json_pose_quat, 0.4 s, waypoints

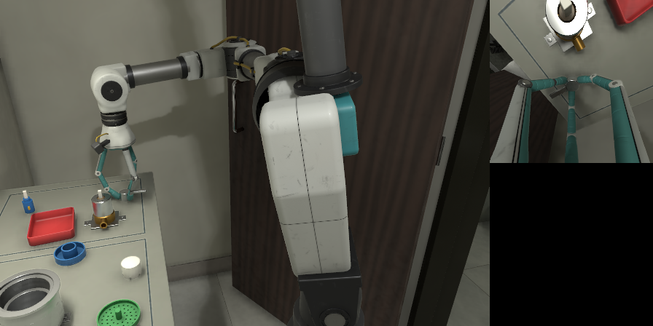R 508 -351 15, 0 0 -100, 77 -64 0, 21, tips 0 -16 199, 17 11 199, -13 8 199. Base. Camera 88 512 548, 10 -89 -44, -99 -12 0
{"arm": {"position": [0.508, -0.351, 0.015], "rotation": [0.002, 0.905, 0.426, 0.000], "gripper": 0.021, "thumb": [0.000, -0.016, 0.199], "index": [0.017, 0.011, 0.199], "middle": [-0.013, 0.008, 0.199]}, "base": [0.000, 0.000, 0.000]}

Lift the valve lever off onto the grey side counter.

{"arm": {"position": [0.507, -0.350, 0.014], "gripper": 0.006, "thumb": [0.000, 0.002, 0.193], "index": [-0.008, -0.003, 0.188], "middle": [0.010, -0.005, 0.188]}}
